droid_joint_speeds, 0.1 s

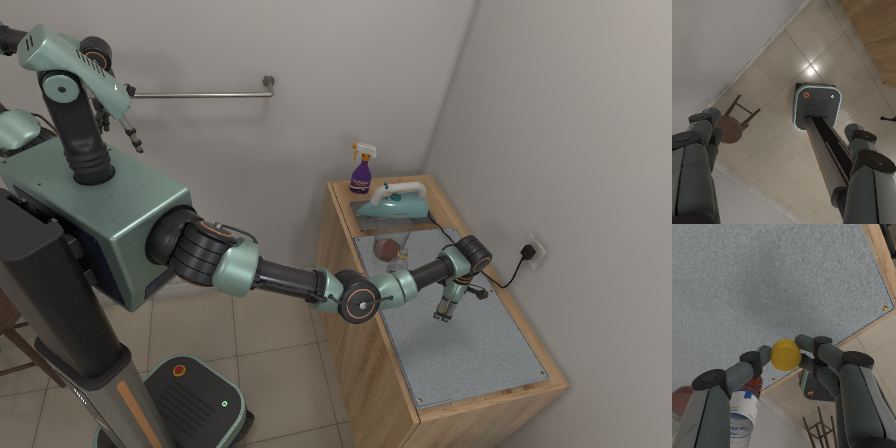R joints 45 49 45 -147 100 -43, 497 -665 139, 0 0 -100, -98 -18 0, 23, tips 0 -20 145, 12 19 146, -12 20 146. L joints 14 124 138 -56 76 -51, 314 326 362, 0 0 -100, 0 -100 0, 126, tips 0 75 145, 12 -74 147, -12 -74 147. Torso joints 737. Camera -256 -635 1055, 65 29 -70, 51 -85 12

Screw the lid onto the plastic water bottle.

[-0.04, 0.03, 0.08, 0.05, 0.04, 0.03, 0.94, 0.000, 0.000, 0.000, 0.000, 0.000, 0.000, 0.000, 0.000, 0.000, 0.01, -0.03, -0.01, -0.02, 0.03, 0.01, 0.00, 0.000, 0.000, 0.000, 0.000, 0.000, 0.000, 0.000, 0.000, 0.000, 0.095]
